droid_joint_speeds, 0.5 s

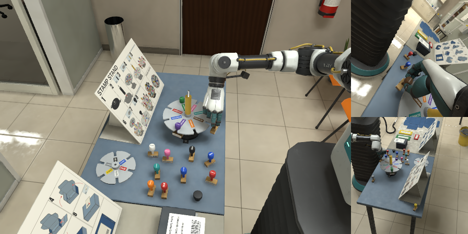R joints -5 61 102 97 -83 -79, 328 -389 132, 1 0 -100, 4 100 0, 15, tips 15 34 123, 23 64 125, 5 64 124, -10 43 56, -22 42 51. Torso joints 445. Base. Camera 371 357 888, 11 -70 -71, -99 -14 -1

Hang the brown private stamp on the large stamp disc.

[0.03, -0.04, -0.05, -0.02, -0.04, -0.03, 0.99, 0.000, 0.000, 0.000, 0.000, 0.000, 0.000, 0.000, 0.000, 0.000, 0.000, 0.000, 0.000, 0.000, 0.000, 0.000, 0.000, 0.000, 0.000, 0.000]
